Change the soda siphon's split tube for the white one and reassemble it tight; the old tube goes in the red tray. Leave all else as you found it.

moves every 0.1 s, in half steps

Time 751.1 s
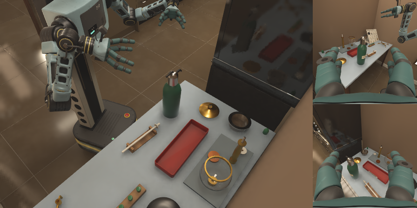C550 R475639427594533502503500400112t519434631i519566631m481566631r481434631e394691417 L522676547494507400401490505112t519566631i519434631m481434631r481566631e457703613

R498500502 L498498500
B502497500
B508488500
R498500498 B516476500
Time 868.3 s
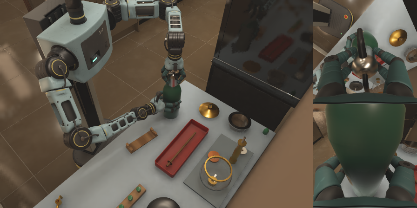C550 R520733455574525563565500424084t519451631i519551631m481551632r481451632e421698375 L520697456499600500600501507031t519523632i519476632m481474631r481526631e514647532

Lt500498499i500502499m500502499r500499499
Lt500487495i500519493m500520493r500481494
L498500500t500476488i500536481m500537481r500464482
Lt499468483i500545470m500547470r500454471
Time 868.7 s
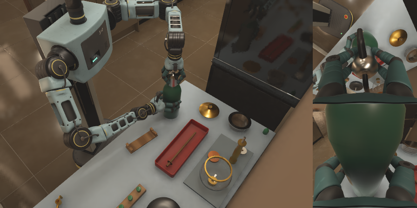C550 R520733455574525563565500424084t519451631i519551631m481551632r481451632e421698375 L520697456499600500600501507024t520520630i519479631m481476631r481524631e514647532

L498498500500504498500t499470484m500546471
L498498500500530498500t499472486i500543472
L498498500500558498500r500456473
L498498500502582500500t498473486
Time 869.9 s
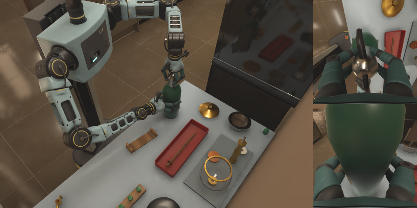C550 R520733455574524562564500423084t519451631i519551631m481551632r481451632e421699375 L520697456500600500566500425022t520518630i519480631m481476631r481524631e514647532

L498498502500524500500
L498498502500522500500
L498498502500516500500i501542472m501545472r501455472
L496498500500512500500
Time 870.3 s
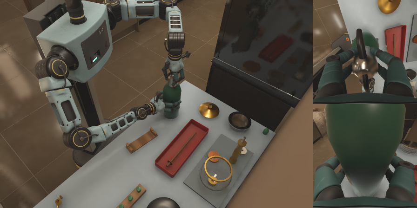C550 R520733455575524562564499423084t519451631i519551631m481551632r481451632e421699375 L520697456500600500558500418022t520518629i519480631m481476631r481524631e514647532

L496498500500510498500
L496498500500510498500
L498498502500510498500
L498498502500510500500
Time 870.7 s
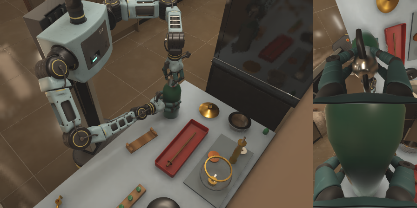C550 R520733455575524562564499423084t519451631i519551631m481551632r481451632e421699375 L520697456500600500554500416022t520518629i519480631m481477631r481524631e514647532

L498498502500512500500
L496498502500512500500
L496498502500512500500
R498498500500500500500 L498498500500498500500t497474487i501543471m501544472r501455471
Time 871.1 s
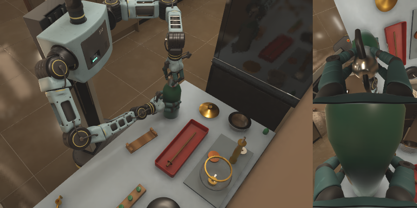C550 R520733455575525561563499422084t519451631i519551631m481551632r481451632e420699376 L520697456500600500551500414022t521518629i519480631m481477631r481524631e514647532

Li501543471m501544472r501455471
Li501542472m501544472r501455472
Li501542472m501544472r501455472
Li501542472m501544472r501455471
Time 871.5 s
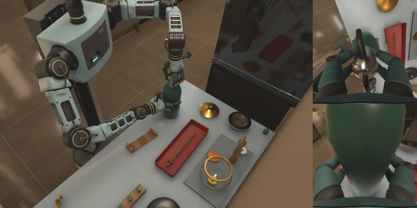C550 R520733455576525560562500422084t519451631i519551631m481551632r481451632e420700376 L520697455499600500554500416022t520518629i519480630m481477631r481524631e514647532

Rt500526499i500460496m500460496r500537496 Lt499481492i501532483m501534483r501465483
Rt500508501i500488501m500488501r500511501 Lt499494498i500510497m500511497r500489497
Rt500499500i500501500m500501500r500499500 Lt500501500i500499500m500499500r500501500
Rt500497500i500503500m500503500r500497500 Lt499503500i500497500m500497500r500503500
Rt500494500i500505500m500505500r500495500 Lt499506500i500494500m500495500r500505500
Rt500489500i500510500m500510500r500490500 Lt499510501i500490500m500492500r500507500
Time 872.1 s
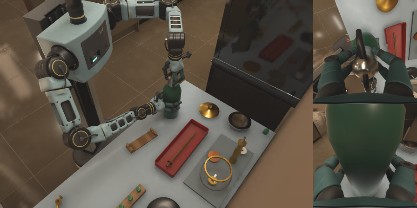C550 R520733455575525561563500422091t519447631i519555631m481554631r481447632e420699376 L520697456500600500553500415029t520522630i519477631m481473631r481528631e514647532

Rt500491500m500508500 Lt499511501m500493500r500507500
Rt500496500i500503500m500503500r500495500 L498500502t499508501i500495500m500497500r500503500
Rr500499499 L498500502t499503500r500499500
Lt499500500m500501500
R496498500t500497500i500503500m500504500r500497500 L498496502t500506500i500493500m500494500r500505500
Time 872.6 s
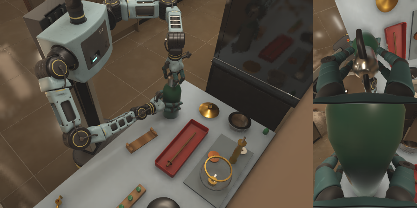C550 R520733455575525561563500423105t519439631i519560631m481560632r481440631e420699376 L520697456500600500553500415047t519532631i519469631m481468631r481532631e514647532

R484494491r500496500 L498480500t500506500
R467490476 L498458500
R442482455 L498424500
R421472438 L500400506498500498500
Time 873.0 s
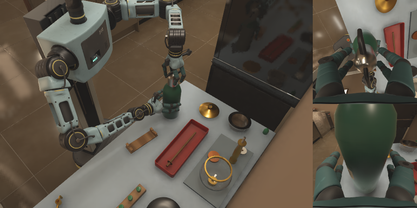C550 R516732452575525561563500422112t519436631i519564631m481565631r481436631e416698372 L520692456500600500553500415059t519538631i519463631m481463631r481537631e514645531

R408458429498498504500 L505388524494500494500
R408444429494498508500 L513396551489500487500
R419424439485496517500 L526418582481500479500
R433408450479494525500 L534440604475500473500
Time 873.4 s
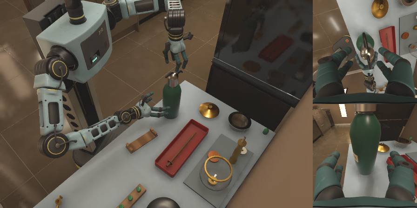C550 R503725441574528561564500423112t519436631i519564631m481565631r481436631e405685360 L522676460504600496553494415059t519538631i519463631m481462631r481538631e513639539

R444404459476494531500 L538456610474500471500
R452410463476496531500 L534464602475502473500
R462430470481498525500 L526474580481500479500
R471452480487498517500 L515482553487500485500
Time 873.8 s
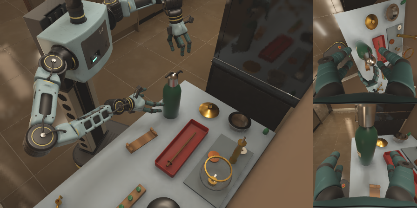C550 R493709434566548557566500424112t519436631i519564631m481565631r481436631e406661350 L529668478521596479550472418059t519538631i519463631m481462631r481538631e505640560

R483474489 L508490529
R492488496
hold
hold
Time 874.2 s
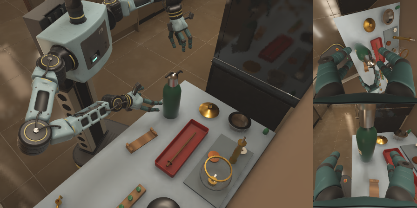C550 R491706432564552556566500425112t519436631i519564631m481565631r481436631e405656349 L530667481524594477549467419059t519538631i519463631m481462631r481538631e503641565

hold
hold
hold
hold
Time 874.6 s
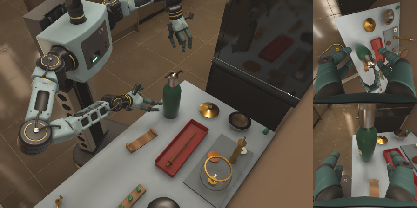C550 R491706433564553556566501425112t519436631i519564631m481565631r481436631e405656349 L530667481524594477549468419059t519538631i519463631m481462631r481538631e503641565

R498500502
hold
hold
hold
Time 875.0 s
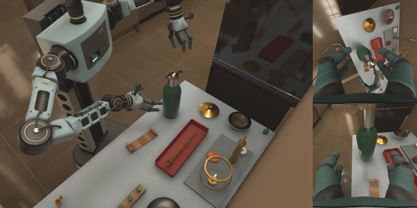C550 R491706433564553556566501425112t519436631i519564631m481565631r481436631e405656349 L530667481524594477549468419059t519538631i519463631m481462631r481538631e503641565

done
